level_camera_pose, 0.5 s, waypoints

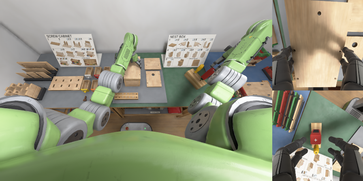R 582 519 429, -1 100 -1, -87 -2 -48, 60, tips 19 -38 147, 18 38 146, -18 38 146, -18 -38 146. L -34 637 527, 0 100 2, 100 0 1, 126, tips 19 75 146, 18 -74 146, -18 -75 145, -18 75 146. Base. Head 0 65. Camera 790, 0 91 42, 100 0 0
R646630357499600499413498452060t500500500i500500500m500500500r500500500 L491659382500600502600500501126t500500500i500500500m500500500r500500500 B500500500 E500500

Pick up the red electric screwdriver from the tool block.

R648630357499600500411499455060m500501500 L491659382500600502600500501118t499452504i501575497m501576497r501427497
